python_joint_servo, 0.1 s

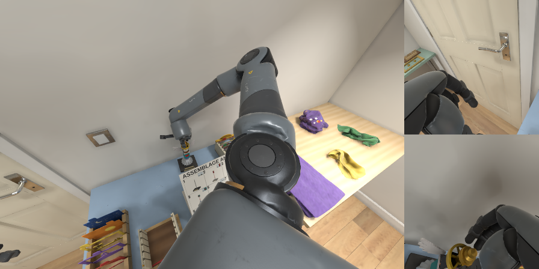R joints 86 90 -118 108 -131 57 -70, 476 -435 226, -1 -3 -100, 58 -81 1, 35, tips 17 20 123, 26 72 125, 6 72 124, -13 42 58. L joints 48 79 -51 116 -129 67 -88, 546 209 331, 11 -26 -96, -85 -52 4, 26, tips 17 -17 123, 26 -75 125, 6 -43 75, -13 -40 66. Torso joints 844. Base. Head -55 45. Camera 97 -67 802, 41 -58 -70, -82 -57 0
right.servo_j([1.503, 1.573, -2.051, 1.881, -2.280, 1.003, -1.216])
right.gripper.move(0.035)
right.move_thumb(0.017, 0.020, 0.123)
right.move_index(0.026, 0.072, 0.125)
right.move_middle(0.006, 0.072, 0.124)
right.move_ring(-0.013, 0.042, 0.058)
left.servo_j([0.832, 1.379, -0.885, 2.033, -2.246, 1.172, -1.529])
left.gripper.move(0.026)
left.move_thumb(0.017, -0.017, 0.123)
left.move_index(0.026, -0.075, 0.125)
left.move_middle(0.006, -0.043, 0.075)
left.move_ring(-0.013, -0.040, 0.066)
torso.move(0.844)
base.move(0.000, 0.000, 0.000)
head.move(-0.961, 0.779)

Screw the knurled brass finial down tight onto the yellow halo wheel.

right.servo_j([1.501, 1.690, -2.084, 1.909, -2.368, 0.702, -1.553])
right.gripper.move(0.038)
right.move_thumb(0.017, 0.019, 0.123)
right.move_index(0.026, 0.073, 0.125)
right.move_middle(0.006, 0.073, 0.124)
right.move_ring(-0.013, 0.041, 0.063)
left.servo_j([0.832, 1.378, -0.885, 2.032, -2.247, 1.172, -1.529])
left.move_thumb(0.016, -0.017, 0.123)
left.move_middle(0.006, -0.044, 0.074)
left.move_ring(-0.013, -0.041, 0.066)
